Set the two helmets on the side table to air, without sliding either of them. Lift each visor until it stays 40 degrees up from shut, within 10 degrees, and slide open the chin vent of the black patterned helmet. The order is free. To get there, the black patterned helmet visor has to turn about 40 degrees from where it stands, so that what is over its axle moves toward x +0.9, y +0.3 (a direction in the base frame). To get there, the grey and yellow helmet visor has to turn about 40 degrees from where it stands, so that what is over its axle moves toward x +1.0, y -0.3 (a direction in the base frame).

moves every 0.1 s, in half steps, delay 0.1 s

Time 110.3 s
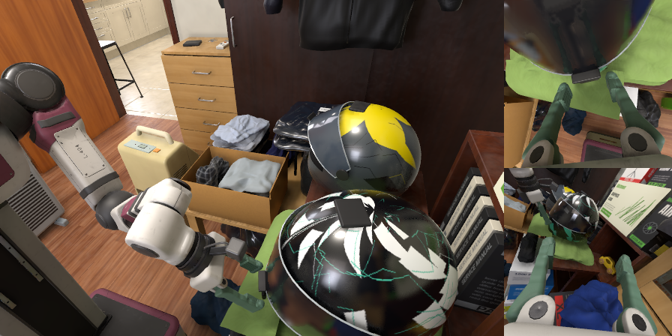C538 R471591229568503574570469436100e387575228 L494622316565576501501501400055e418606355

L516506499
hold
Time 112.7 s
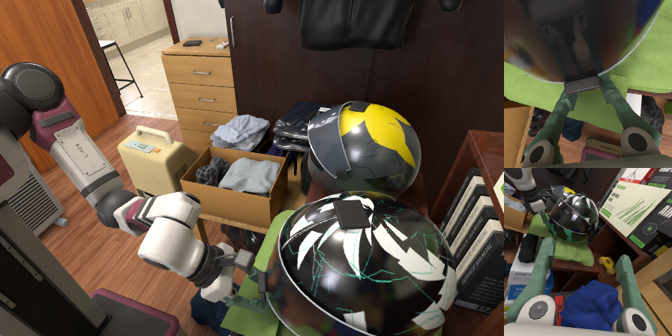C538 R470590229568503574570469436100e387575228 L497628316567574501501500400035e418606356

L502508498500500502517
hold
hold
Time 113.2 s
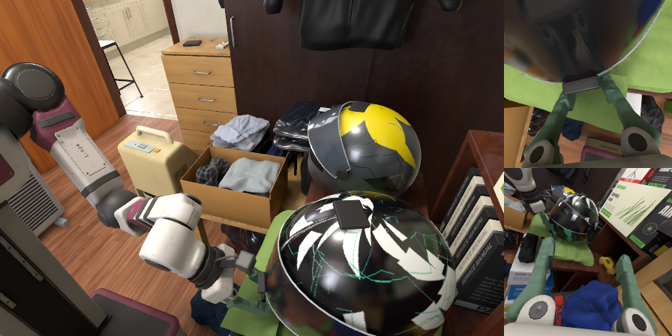C538 R471591229568503574571469436100e387575228 L497629315567574501501500400043e418606356

hold
L498490502
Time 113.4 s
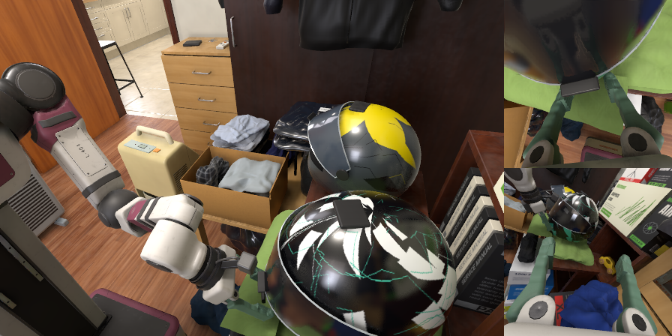C538 R471591229568503574571469436100e387575228 L498629315567574501501500400052e418606356

L496478501
L494468501
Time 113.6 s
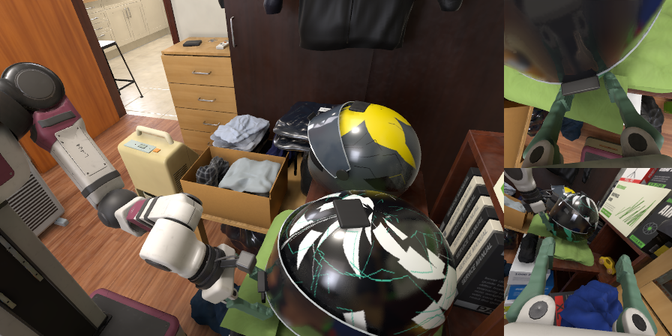C538 R471591229568503574571469436100e387575228 L497628315567574501501500400052e418606356

L494466501
L494466499
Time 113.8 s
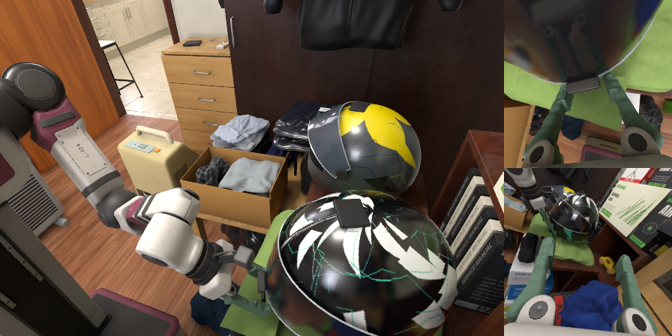C538 R471591229568503574571469436100e387575228 L497625316567574501501500400052e419606355

L498466500
L500474500
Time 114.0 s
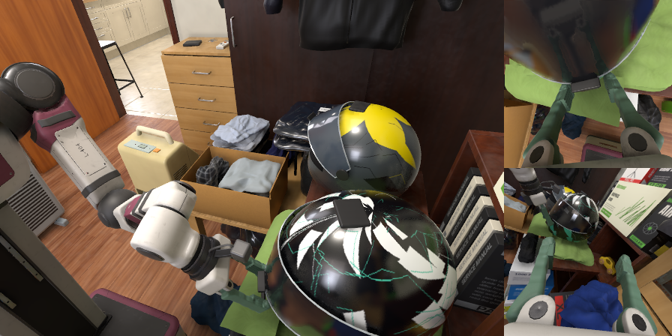C538 R471591229568503574571469436100e387575228 L496621315567574501501500400052e419605355

hold
L500498502
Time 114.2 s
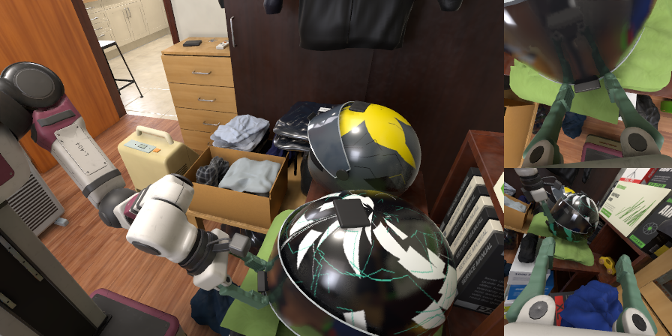C538 R471591229568503574571469436100e387575228 L496618315567574501501500400052e420604354

L500500502
hold
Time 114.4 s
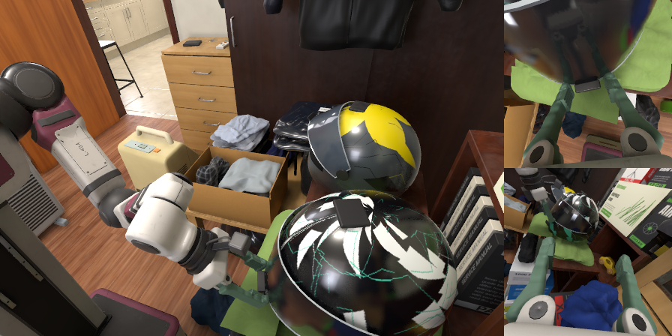C538 R471591229568503574571469436100e387575228 L496617316567574501501500400052e421604354

L500500500500500500478
hold
hold
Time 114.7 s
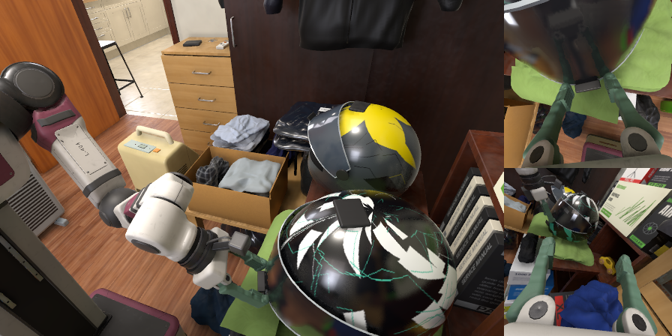C538 R471591229568503574571469436100e387575228 L496617316567574501501500400052e421604354

hold
hold
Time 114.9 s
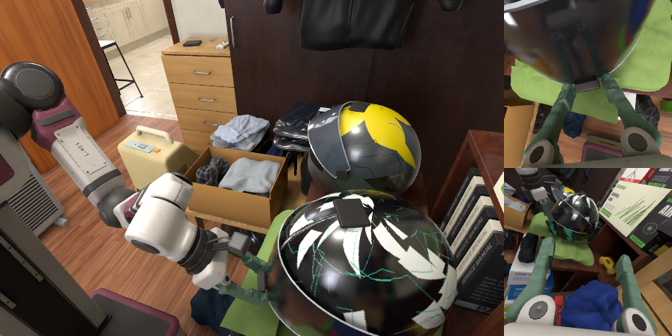C538 R471591229568503574571469436100e387575228 L496617315567574501501500400042e421604354

hold
hold
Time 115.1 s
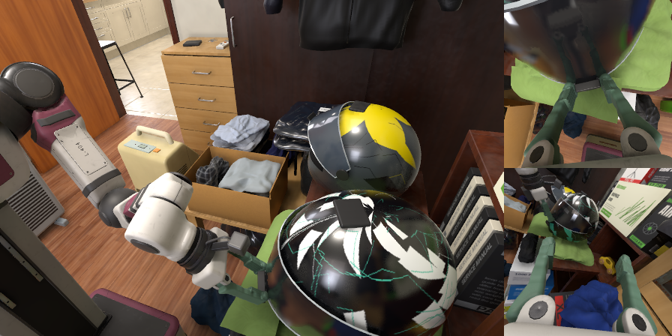C538 R471591229568503574571469436100e387575228 L496617315567574500501500400040e420604354

hold
L500496500
L498488502500502498500
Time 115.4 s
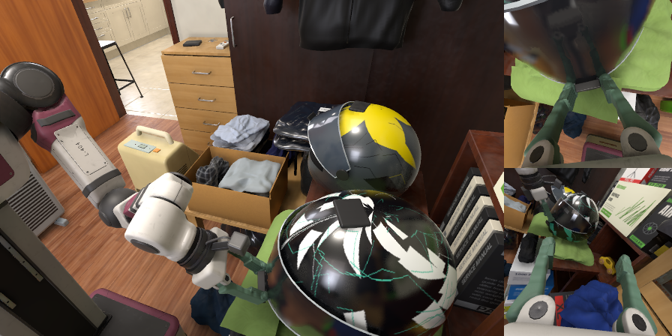C538 R471591229568503574571469436100e387575228 L496617315567574500501500400039e420604354

L496474501
L494462501499500496500
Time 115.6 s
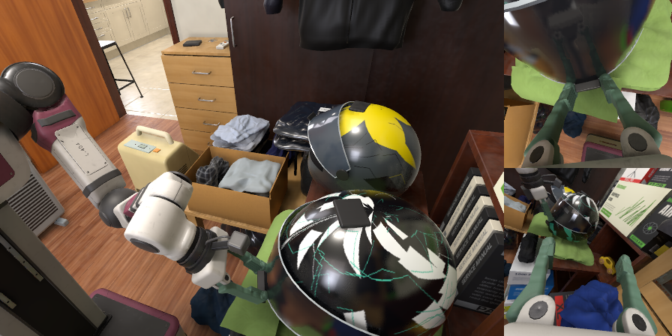C538 R471591229568503574571469436100e387575228 L495617316567574500500500400039e420604354

L494450499499500494500
L496444499
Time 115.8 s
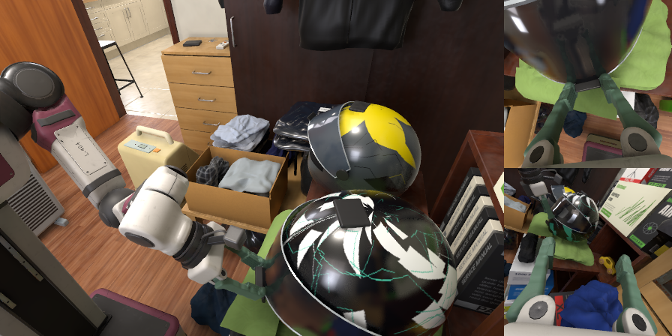C538 R471591229568503574571469436100e387575228 L495613316567574500500500400040e421604354

L500440500499500496500
L506440501499500494500
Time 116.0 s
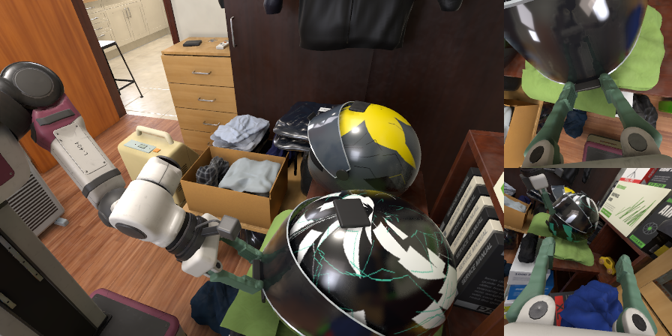C538 R471591229568503574571469436100e387575228 L494607316568573500500500400040e422602353

L510442500
L512446500501500494500
